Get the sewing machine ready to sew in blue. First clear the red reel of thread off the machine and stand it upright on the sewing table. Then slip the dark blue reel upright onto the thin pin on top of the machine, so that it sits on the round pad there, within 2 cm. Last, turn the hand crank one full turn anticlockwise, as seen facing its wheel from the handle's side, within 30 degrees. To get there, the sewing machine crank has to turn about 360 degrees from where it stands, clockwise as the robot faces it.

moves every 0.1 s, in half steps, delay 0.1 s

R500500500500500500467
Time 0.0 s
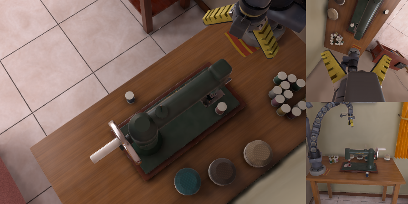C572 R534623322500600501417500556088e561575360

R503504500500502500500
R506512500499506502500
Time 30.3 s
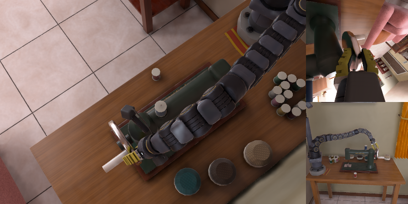C572 R481683277450586489436455438020e543645314

R468478538471502478500
R467486540472500477500
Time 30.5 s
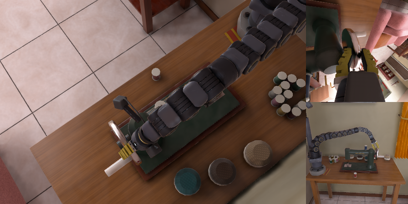C572 R479680280457588481432455443019e539638319

R462492542474500478500
R462500542474502478500
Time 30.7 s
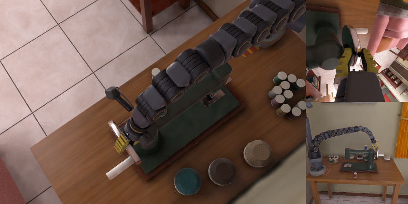C572 R477679284466590471427456448018e534632326

R462508542473502480500
R464514540473500480500
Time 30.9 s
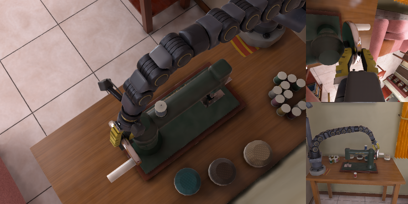C572 R474678287474589463423458452018e528629332

R465522539474500478500
R469530534474498478500
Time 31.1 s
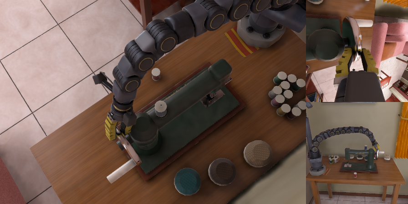C572 R471679291482587454419460456018e522628339

R473536529473498480500
R477542525473498480500
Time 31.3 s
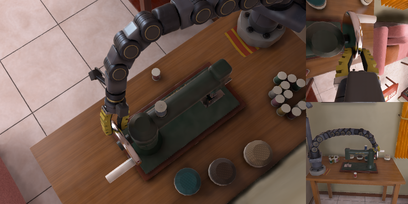C572 R468681295490583445416463460018e517630344

R482546519474498478500
R487548513474496478500
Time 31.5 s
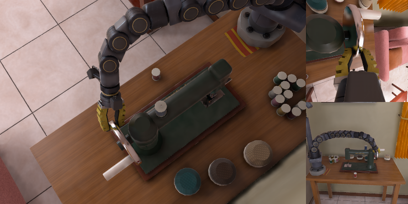C572 R466685297497578437413467463018e512635349

R492550506473496480500
R497550500473496480500
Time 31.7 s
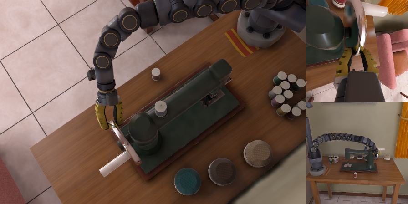C572 R465689299504571430411471466018e507641352

R501550496473496480500
R505546491474496481500
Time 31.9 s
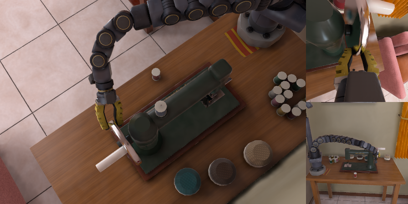C572 R464694300511563423409476468018e503648355

R506536490480496486500
R506524490486498491500
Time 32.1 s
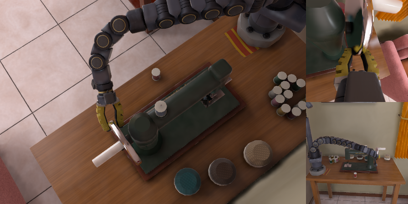C572 R464698300516555418407480469018e500655358

R505516491
hold
